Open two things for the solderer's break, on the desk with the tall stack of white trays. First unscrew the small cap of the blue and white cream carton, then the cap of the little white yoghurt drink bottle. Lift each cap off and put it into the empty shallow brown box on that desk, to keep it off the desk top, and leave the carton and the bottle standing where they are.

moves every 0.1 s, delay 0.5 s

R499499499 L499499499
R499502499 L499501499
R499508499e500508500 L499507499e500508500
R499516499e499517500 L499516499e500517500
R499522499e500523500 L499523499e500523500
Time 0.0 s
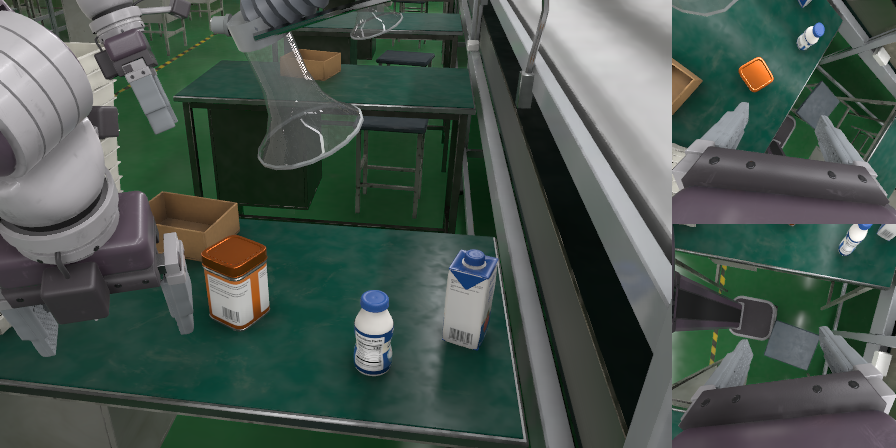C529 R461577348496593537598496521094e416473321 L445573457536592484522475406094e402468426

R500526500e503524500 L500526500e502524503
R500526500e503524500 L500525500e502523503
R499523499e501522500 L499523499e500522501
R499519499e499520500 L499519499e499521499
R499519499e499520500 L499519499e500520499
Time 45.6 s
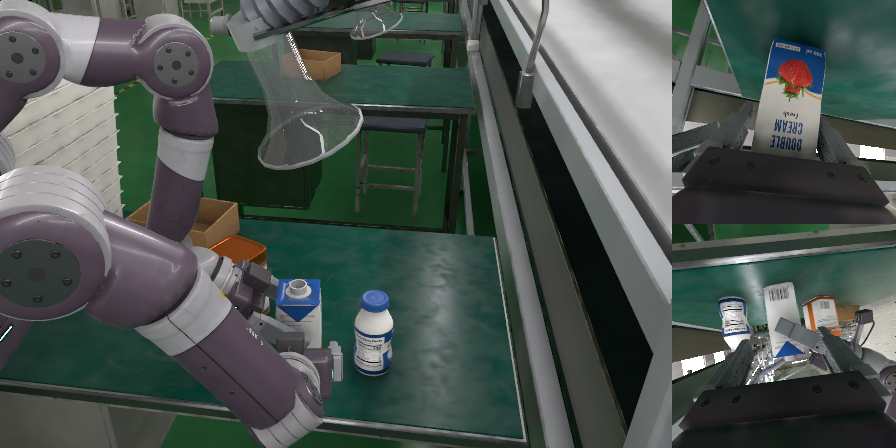C529 R491636409499547588400500498090e452554343 L494644433583556502498499600084e454543435

hold
L499499500500500500495
hold
L499499499500500499495
hold
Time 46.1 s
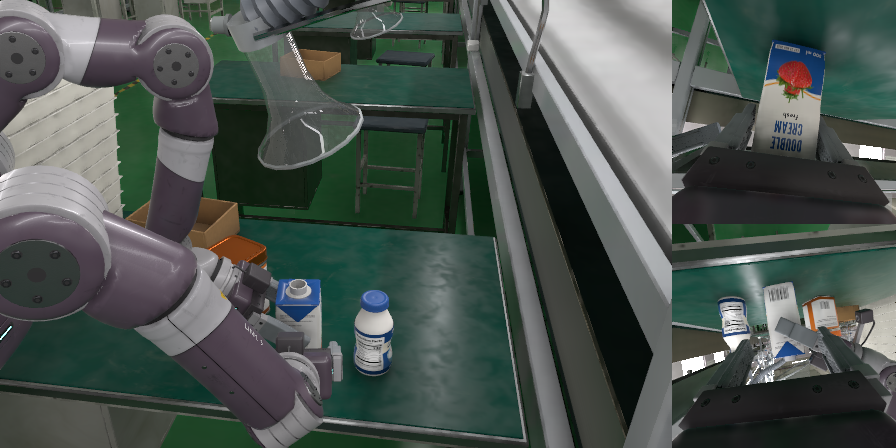C529 R491636409499547588400500498090e452554343 L494644433583556502498499600071e454543435

L499499499500500500495
hold
hold
L499493500500499500500
L499488502500497500500
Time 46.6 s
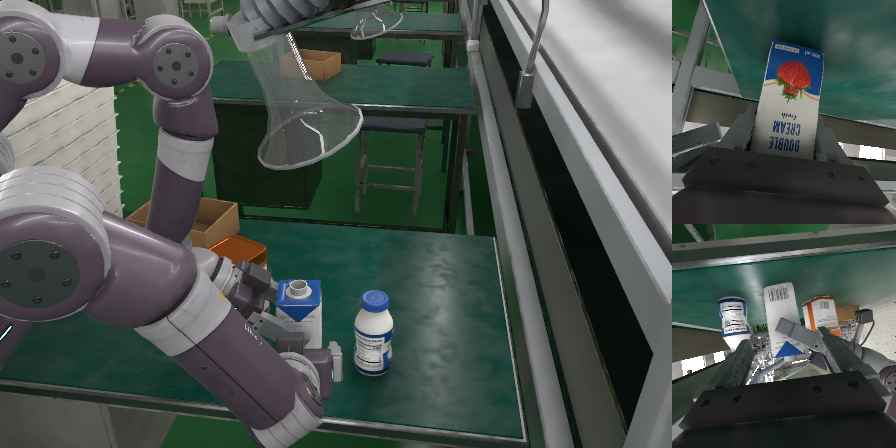C529 R491636409499547588400500498090e452554343 L494644433583556501498500600068e454543435

L501489508500492500500
L503492514501487499500
L504496518501483500500
L505498521500481500500
L507499524500480500500
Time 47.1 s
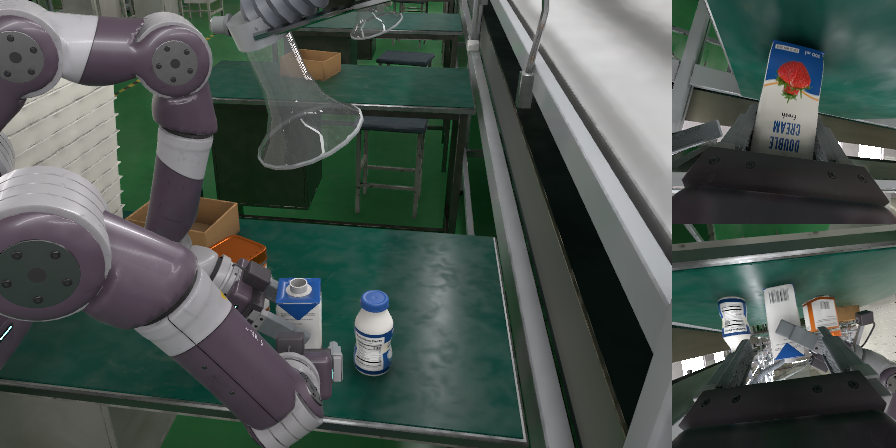C529 R491636409499547588400500498090e452554343 L494641433583556503496500600067e453541435

L510499527501480500500
L516498531501482500500
L522499533500486500500
L530499531500496500500
L535498526500506500500
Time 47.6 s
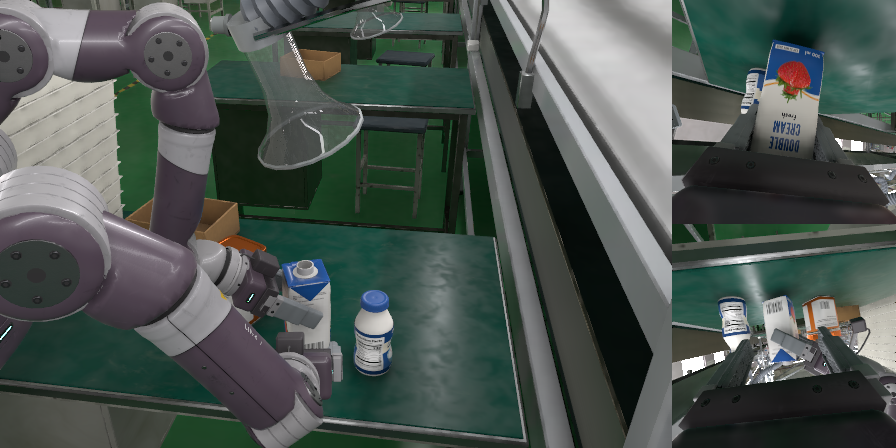C529 R491636409499547588400500498090e452554343 L496640442579556524471500596067e454539430

L536498518500514500500
L534498510500518499500
R501499501500502500500 L532498504500520499500
R503500504501505500500 L531498501500520500500
R506501507501509500500 L531498497500520500500
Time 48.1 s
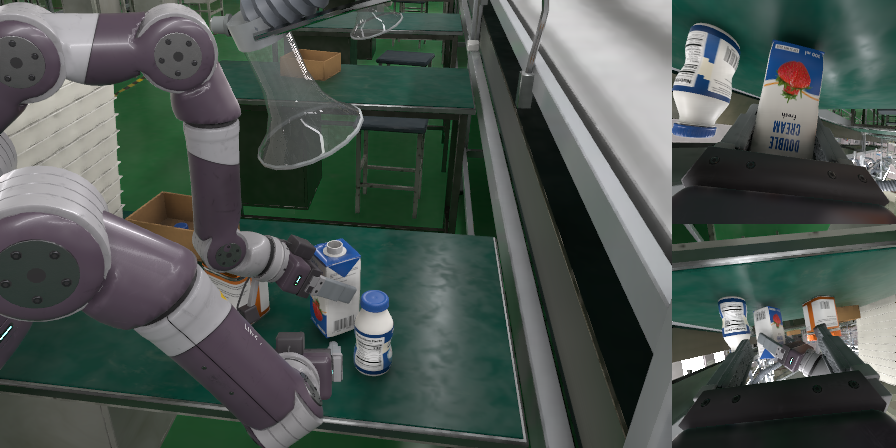C529 R491636409499547588400500498090e452554343 L511640459573556538454500589067e457540433

R508502509501512500500 L532498494500520499500
R509502510501512499500 L533498490500520499500
R509502510501513499500 L534498487500521500500
R509501510501513500500 L536498485500521500500
R509502509501513500500 L536498484500520500500
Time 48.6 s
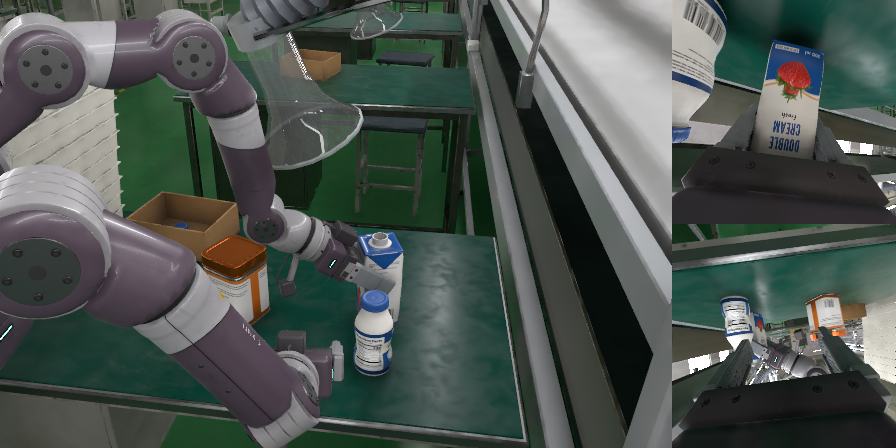C529 R492636411505546589400500506090e451554345 L529640462582556511486500599067e457544443

R509502509501512499500 L535499484500519499500
R510501509501512499500 L533499485500519499500
R509501510501513500500 L526502488500515499500
R508502509500512500500 L518505492501511500500
R506501507500510499500 L509507495501506500500
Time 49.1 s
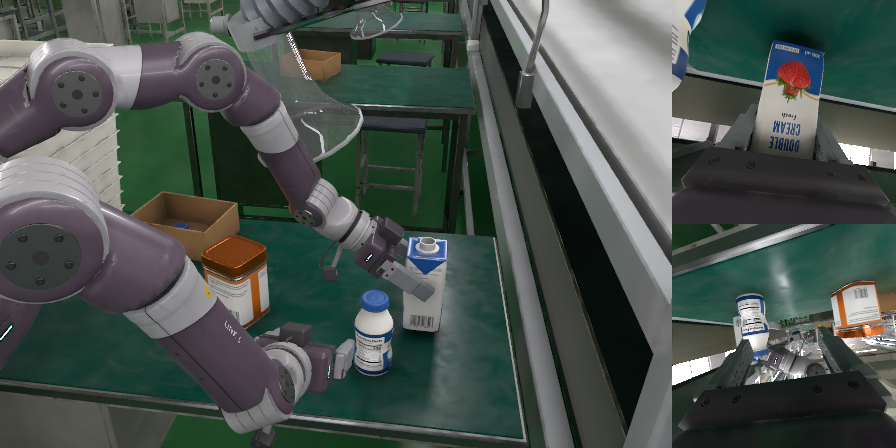C529 R498638417525544586404500528090e448555350 L548640456581556481522500597067e462553447

R504500504501507499500 L502507497
R502499502501504499500 L499504499500501499500
hold
R499499499
hold
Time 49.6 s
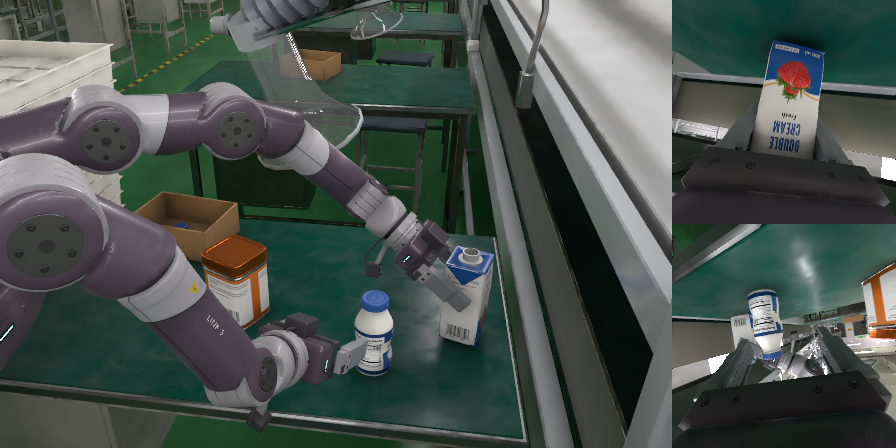C529 R503639422542543580412500547090e445556355 L561641450574556463545500589067e466567447

hold
hold
hold
L499498499500500500500
hold
hold
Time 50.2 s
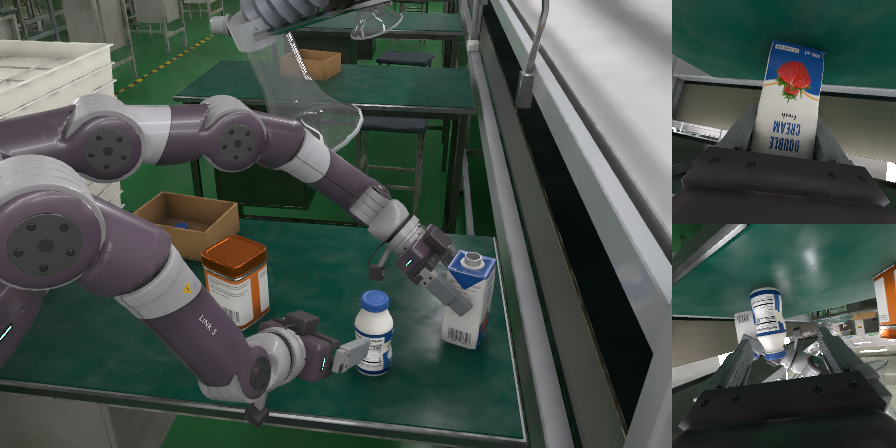C529 R504639423546542578414500551090e444557357 L561643450574556462546500589067e466572448

hold
R503500503500503500500 L498498499500500500527
R510503508501507500500 L498499499
R518506515502511499500
R525508520502515498500
R527509521502516498500
R524508520502515498496 L497498499
R517506515501512498500 L492496501501499501500
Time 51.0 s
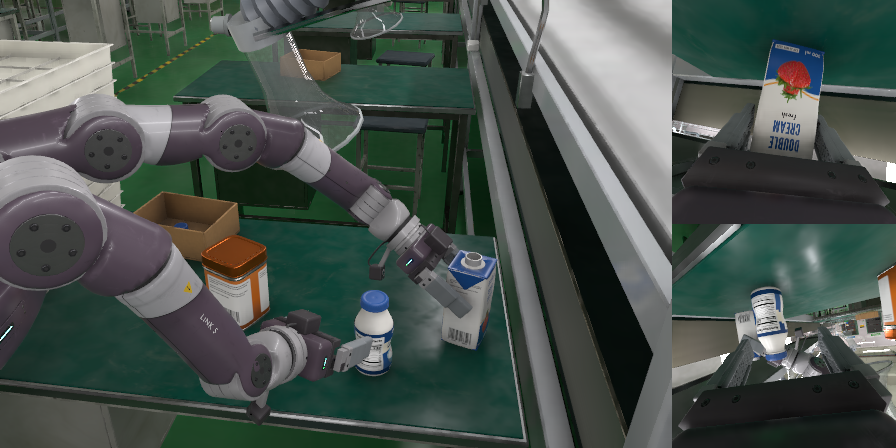C529 R505640424549542577416500554090e444558358 L561643450574556462546500589093e466572448

R510503509501509498496 L485493505503498502500
R504501503 L479489510512498501500
R500499500500502499496 L474488513521500500500
R499498499 L474489512528503500500
R499498499500500500496 L477492510532505502500
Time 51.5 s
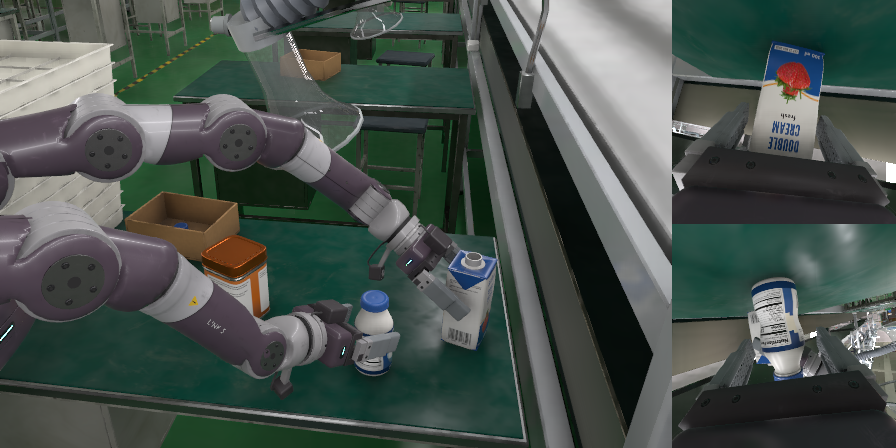C529 R519645436568538563432500574086e440575367 L560643451573557463545500589094e466570448

L479493507533507505500
R499498499500500500496 L480493504533509507500
R499498499 L480491501532511510500
R498498499500500500496 L480490498530512512500
L479489496528514514500
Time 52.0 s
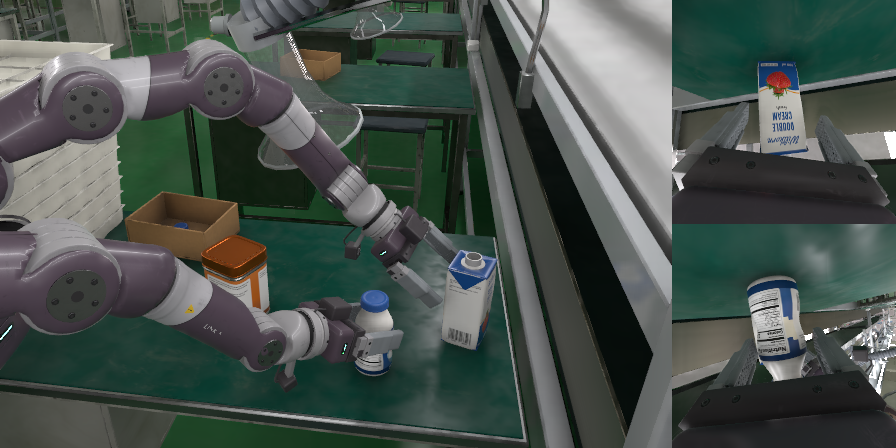C529 R520645437571537559436500577074e439578368 L550638457574566483545471584094e463553446

R499499499501500500496 L480489494525515516500
L483490493520514515500
R499499499500500500496 L485492492515513514500
L484493491512513514500
R499498500500500500496 L481493487511515516500
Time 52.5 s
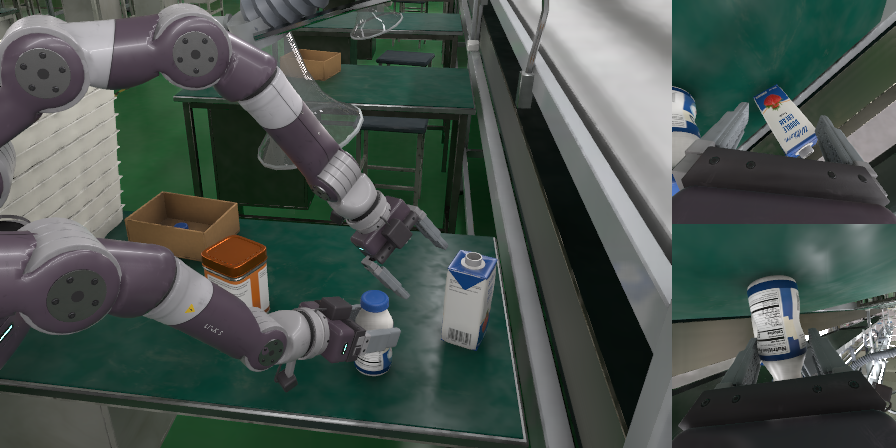C529 R520645437571537560436500577066e439578368 L539634458560579513568441543094e459538435

L478491482509518519496
R498498499500500500496 L476490477507521521500
R498499498500500500505 L476489472503524522496
R499499499 L477489468499526521500
L478488465496527520496
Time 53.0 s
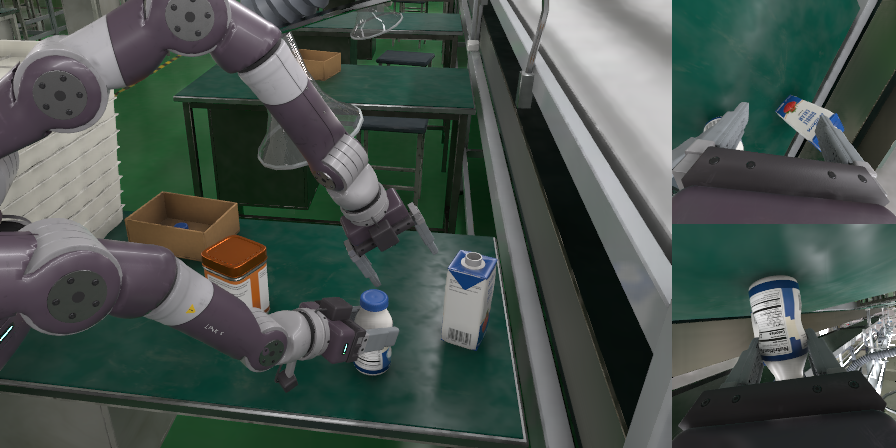C529 R520646437571537560436500577058e439578368 L532630455544586524587452511094e461529430

L480487465493527518500
L482486466491525516496
L486488472491520512500
L490491480493514507496
L494494488495508504500
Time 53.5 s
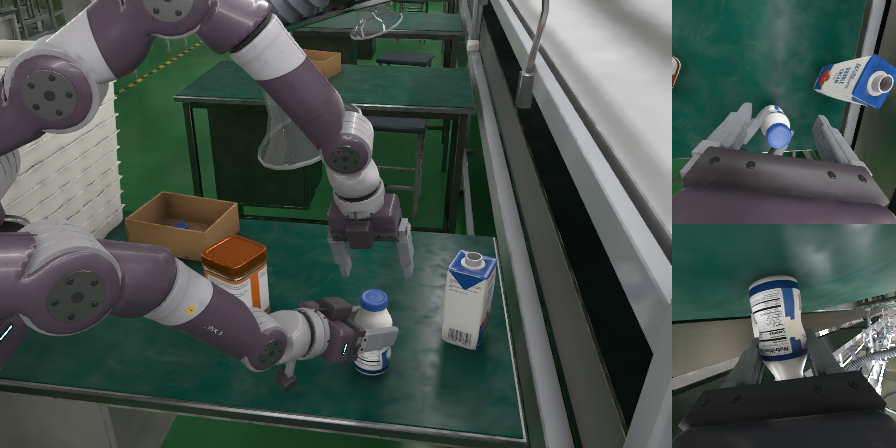C529 R520646437571537560436499577057e439578368 L519624440516597516593490464082e458522422

L497497495498503502496
hold
L500499499500500500496
hold
L499499499500500499496
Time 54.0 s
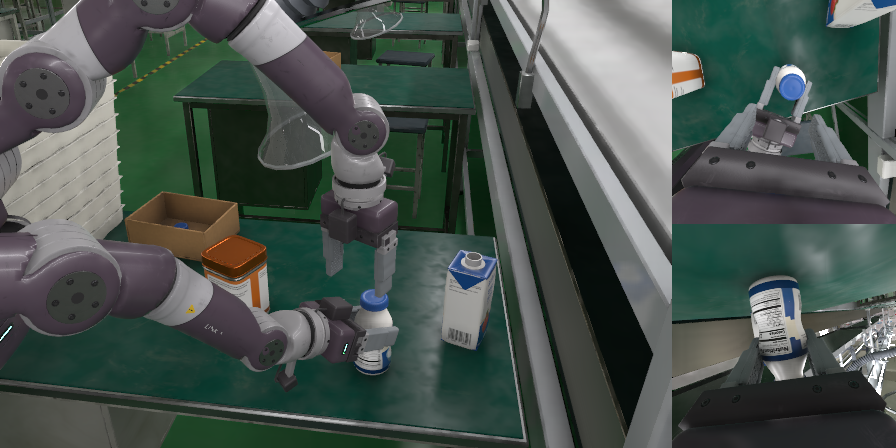C529 R520646437571537560436499577057e439578368 L512620428501600501578500437074e457520420

hold
L499498500500500500496
hold
L499499499500500500495
hold
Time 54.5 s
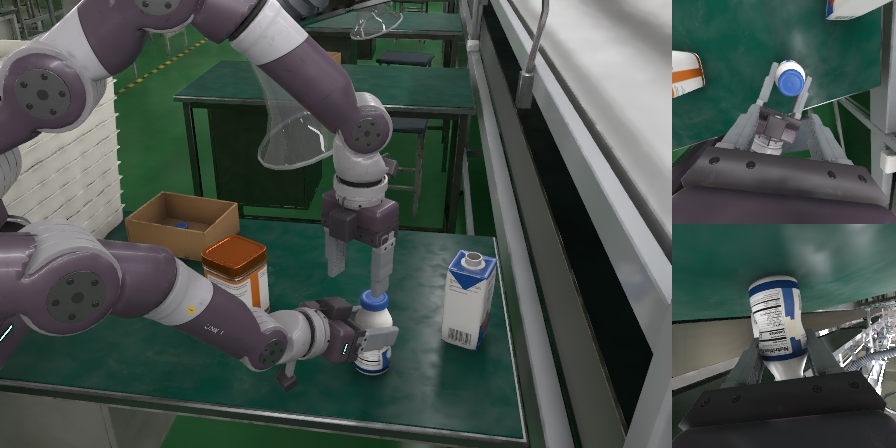C529 R520646437571537560436499577057e439578368 L512620427500600500577500436062e458520420

hold
L501502502
L504505505
L508509509
L511513511
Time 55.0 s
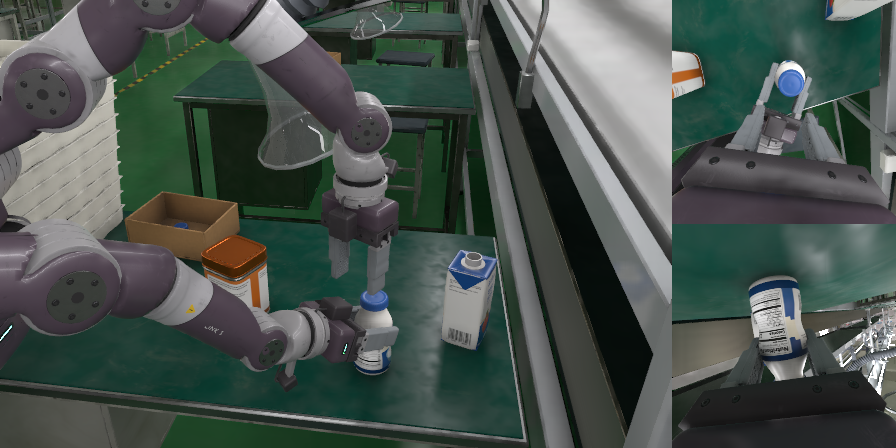C529 R520646437571537560436499577057e439578368 L513620427500600500577500436053e458520420

L511516511
L508517508
L504514504
L500509501
L498504499
hold
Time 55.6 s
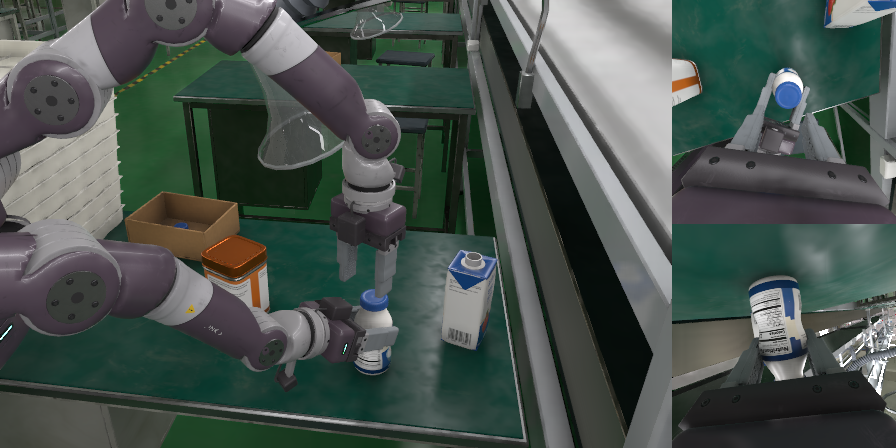C529 R520646437571537560436500577057e439578368 L517625432500600500577500436053e462527423

L499499499
hold
hold
hold
hold
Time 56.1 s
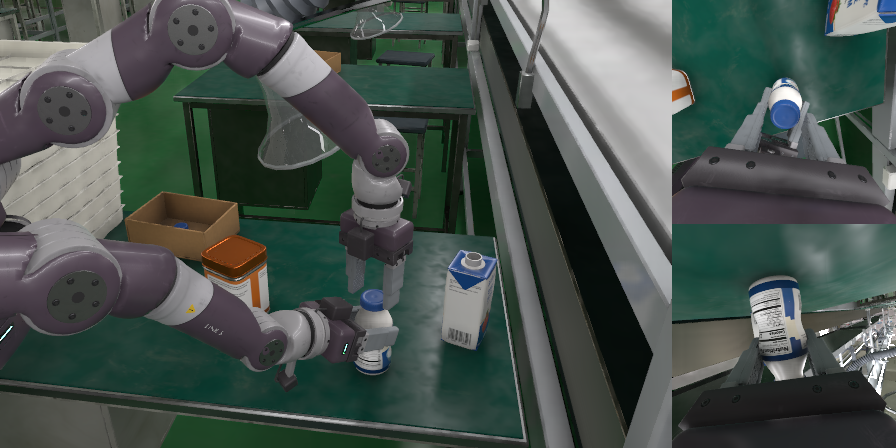C529 R520646437571537560436500577057e439578368 L519631434500600500577500436053e464531424

L499502499
L499505499
L498507499
L498506498
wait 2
L498499499500500500495
hold
